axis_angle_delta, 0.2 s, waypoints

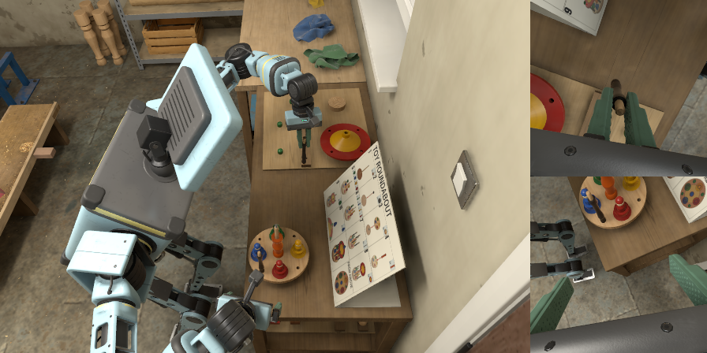R 412 -279 256, 4 54 -84, 100 -9 -1, 110. L 483 300 192, 5 -20 -98, -96 -27 1, 15. Base. Camera 550 -625 1190, -14 61 -78, 99 14 -6

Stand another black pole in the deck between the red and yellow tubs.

right position: 0.0 0.0 0.0
left position: 0.3 -5.2 0.8; rotation: -0.99 0.04 -0.14 0.2; gripper: 0.0
base: 0.0 0.0 0.0
